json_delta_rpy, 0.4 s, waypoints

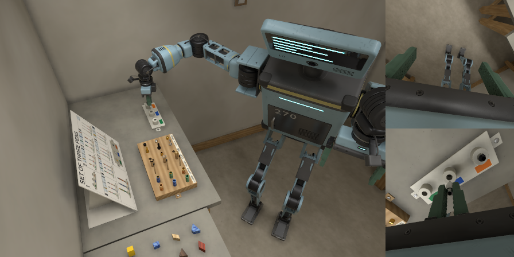R 216 -734 102, 0 0 -100, -85 -53 0, 12. L 484 193 412, 0 0 -100, 0 -100 0, 110. Base. Camera 1069 91 988, -61 -40 -68, -53 85 -2

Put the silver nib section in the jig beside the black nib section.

{"right": {"position": {"x": 0.6, "y": 1.0, "z": -21.8}, "rotation": {"roll": 0.0, "pitch": 0.1, "yaw": 0.0}, "grip": 0.00}, "left": {"position": {"x": -0.3, "y": 0.0, "z": 0.3}}, "base": {"forward": -0.1, "left": -0.1, "turn_left": 0.0}}
